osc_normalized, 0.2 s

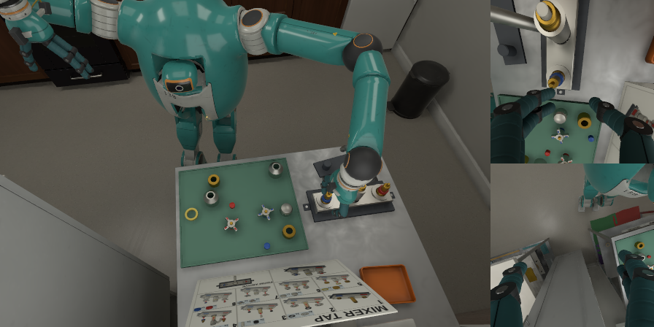R 289 -247 389, 0 0 -100, 0 100 0, 126, tips 0 -75 146, 12 74 147, -12 74 147. L 459 503 136, -6 -2 -100, 96 29 -6, 48, tips 0 33 146, 12 -32 147, -12 -32 147. Base. Camera 795 306 877, -50 -7 -86, -13 99 -1

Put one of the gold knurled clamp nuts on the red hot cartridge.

[0.000, 0.000, 0.000, 0.000, 0.000, 0.000, -1.00, 0.000, 0.000, 0.000, 0.000, 0.000, 0.000, 0.000, 0.000, 0.000, 0.135, -0.202, -0.112, -0.004, -0.025, 0.000, 0.24, 0.000, 0.000, 0.000, 0.000, 0.000, 0.000, 0.000, 0.000, 0.000, 0.000, 0.000, 0.000]
